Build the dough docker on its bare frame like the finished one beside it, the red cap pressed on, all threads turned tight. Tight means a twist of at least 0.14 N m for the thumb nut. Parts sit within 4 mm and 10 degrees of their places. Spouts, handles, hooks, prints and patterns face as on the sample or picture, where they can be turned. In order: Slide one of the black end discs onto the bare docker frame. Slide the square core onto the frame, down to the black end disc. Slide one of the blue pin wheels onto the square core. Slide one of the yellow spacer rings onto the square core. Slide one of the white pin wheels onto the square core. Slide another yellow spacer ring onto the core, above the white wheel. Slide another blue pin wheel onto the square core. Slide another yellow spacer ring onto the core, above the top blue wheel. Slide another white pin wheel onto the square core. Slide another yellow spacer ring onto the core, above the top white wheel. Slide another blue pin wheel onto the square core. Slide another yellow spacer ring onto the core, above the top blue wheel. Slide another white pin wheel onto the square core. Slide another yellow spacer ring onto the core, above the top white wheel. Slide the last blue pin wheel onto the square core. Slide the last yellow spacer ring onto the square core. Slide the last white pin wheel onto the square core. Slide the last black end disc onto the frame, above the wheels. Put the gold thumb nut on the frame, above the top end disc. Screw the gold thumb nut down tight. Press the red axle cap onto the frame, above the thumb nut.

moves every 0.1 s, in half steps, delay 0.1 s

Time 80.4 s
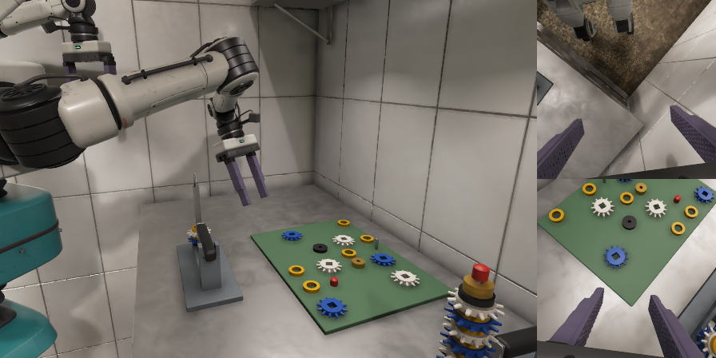C517 R491578461534591475442499418067e483494408 L381520482500600500408500539128e309472474

R591548479503502499500e529540474
R583546471e525530473
R561538469501500498500
R535528470
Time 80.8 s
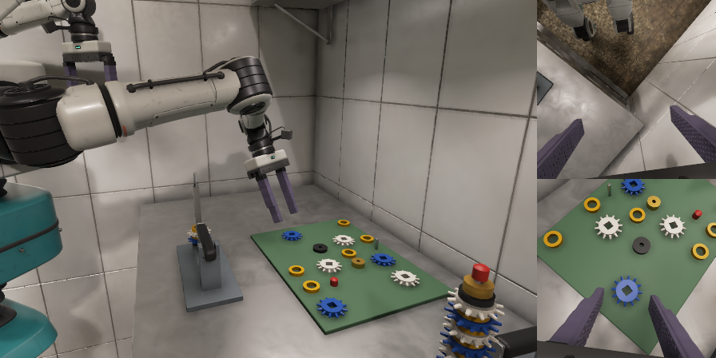C517 R511589457533591475441499419067e489503403 L381520482500600500408500539128e309472474

R515514482
Re506508489
R500500500
hold
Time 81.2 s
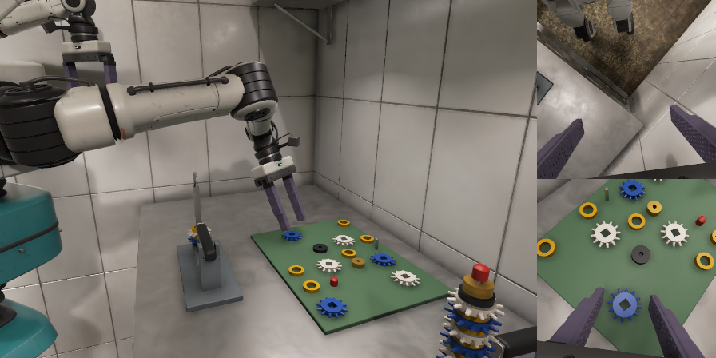C517 R516593453534591475441500419067e491505399 L381520482500600500408500539128e309472474

R500502500
R500518500
R499534502
R499536502
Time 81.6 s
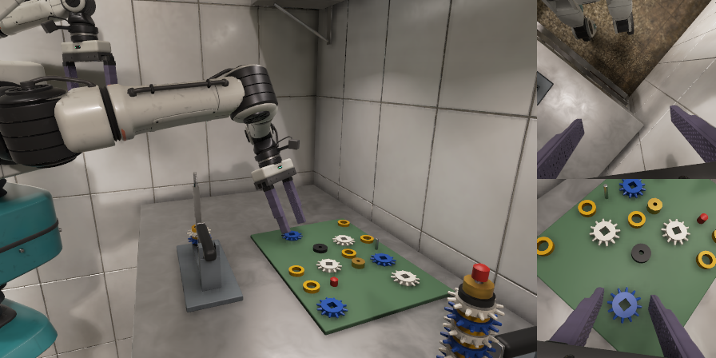C517 R516595453534591475441500419067e491506400 L381520482500600500408500539128e309472474

R500528500
R500514500
R500504500
hold
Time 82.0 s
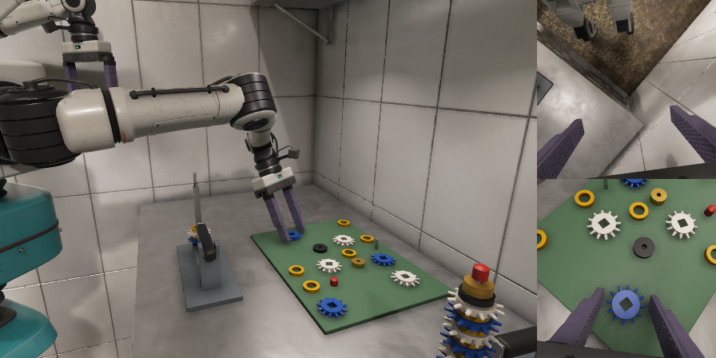C517 R516600453534591475441500419067e491509401 L381520482500600500408500539128e309472474

hold
R500500500500500500485
hold
hold
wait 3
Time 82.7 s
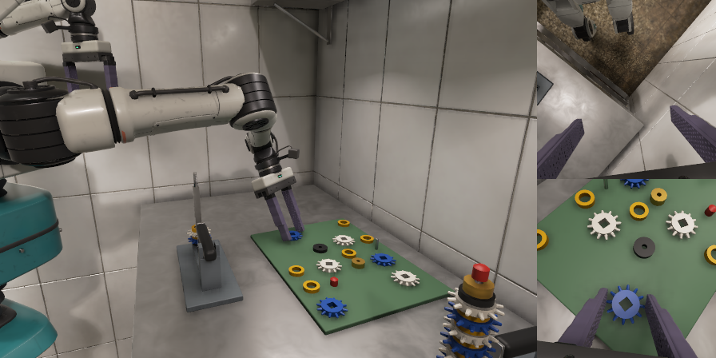C517 R516600453534591475441500419056e491509401 L381520482500600500408500539128e309472474

R498488499
R498464499
R494436500500498500500
R482416497500496500500e504454484
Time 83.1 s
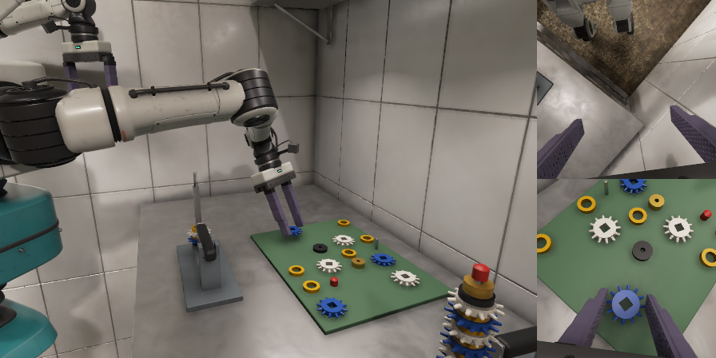C517 R516595453534591475441500419056e491508400 L381520482500600500408500539128e309472474

R469406497500496500500e501446481
R457408495499494502500e500454483
R445414492497494501500e497458484
R437420491498494499500e493458489
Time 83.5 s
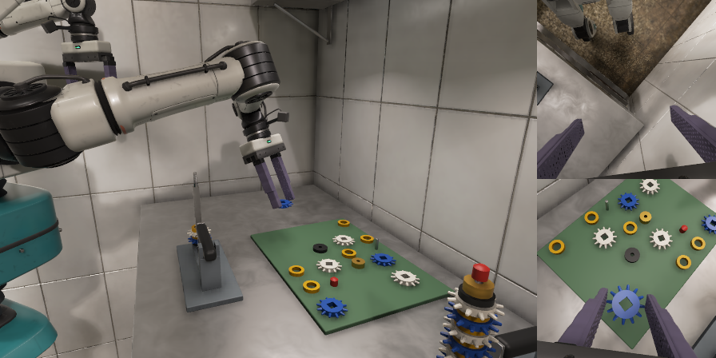C517 R508575452535591477445500416056e492497395 L381520482500600500408500539128e309472474

R428426488498494499500e492464493
R421432488499494502500e489464494
R418440486499494502500
R415446483497494501500
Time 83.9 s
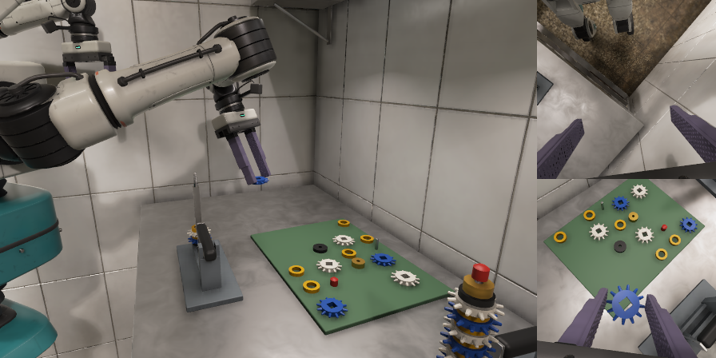C517 R492559449537591479450501414056e491488393 L381520482500600500408500539128e309472474

R411452480497494501500
R408456478499494502500e474456507
R406464471499494502500e468446505
R407474463499496502500e473458505
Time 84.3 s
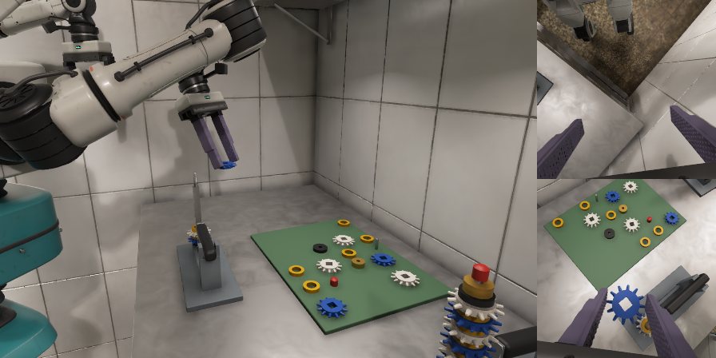C517 R472548444538591481454501411056e486480394 L381520482500600500408500539128e309472474

R426490458499498502500e485476501
R458506459
R482510468499500502500
R493506485
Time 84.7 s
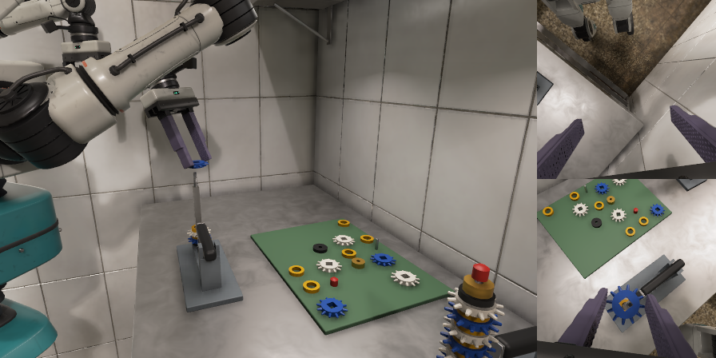C517 R459546435538591482456500410056e483474393 L381520482500600500408500539128e309472474

hold
hold
hold
R502522501500498500500
